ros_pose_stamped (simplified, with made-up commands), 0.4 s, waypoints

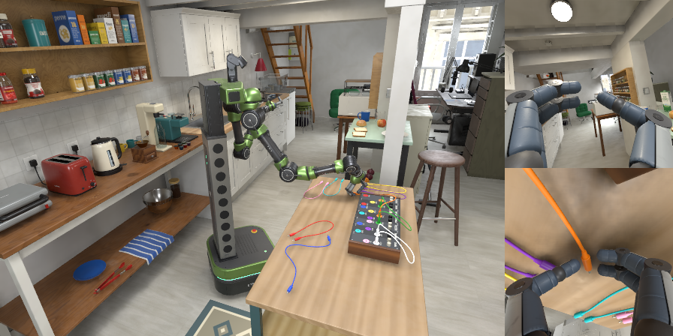R 609 -486 6, 3 14 -99, -100 -6 -4, 21, tips 0 -20 130, 12 19 131, -12 19 131. L 502 469 448, 69 52 51, 69 -69 -22, 21, tips 0 20 130, 12 -18 131, -12 -18 131. Base. Camera -406 -1831 877, 26 88 -39, 95 -30 -5
right_pose: {position: {x: 0.6093, y: -0.4860, z: 0.0057}, orientation: {x: -0.729, y: 0.681, z: 0.035, w: 0.062}}
right_gripper: {position: 0.0214}
right_thumb: {thumb_x: 0.0000, thumb_y: -0.0200, thumb_z: 0.1298}
right_index: {index_x: 0.0115, index_y: 0.0185, index_z: 0.1306}
right_middle: {middle_x: -0.0115, middle_y: 0.0185, middle_z: 0.1309}
left_pose: {position: {x: 0.5020, y: 0.4693, z: 0.4485}, orientation: {x: -0.487, y: -0.096, z: -0.781, w: 0.379}}
left_gripper: {position: 0.0209}
left_thumb: {thumb_x: 0.0000, thumb_y: 0.0197, thumb_z: 0.1295}
left_index: {index_x: 0.0115, index_y: -0.0183, index_z: 0.1307}
left_middle: {middle_x: -0.0115, middle_y: -0.0184, middle_z: 0.1306}
base: {forward: 0.0000, left: 0.0000, turn_left: 0.000}

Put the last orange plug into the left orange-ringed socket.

right_pose: {position: {x: 0.6092, y: -0.4861, z: 0.0133}, orientation: {x: -0.733, y: 0.676, z: 0.038, w: 0.060}}
right_gripper: {position: 0.0224}
right_thumb: {thumb_x: 0.0000, thumb_y: -0.0210, thumb_z: 0.1300}
right_index: {index_x: 0.0115, index_y: 0.0196, index_z: 0.1308}
left_pose: {position: {x: 0.5021, y: 0.4695, z: 0.4483}, orientation: {x: -0.486, y: -0.096, z: -0.781, w: 0.379}}
left_gripper: {position: 0.0208}
left_thumb: {thumb_x: 0.0000, thumb_y: 0.0196, thumb_z: 0.1296}
left_index: {index_x: 0.0115, index_y: -0.0192, index_z: 0.1310}
left_middle: {middle_x: -0.0115, middle_y: -0.0189, middle_z: 0.1308}
base: {forward: -0.0002, left: 0.0003, turn_left: 0.001}
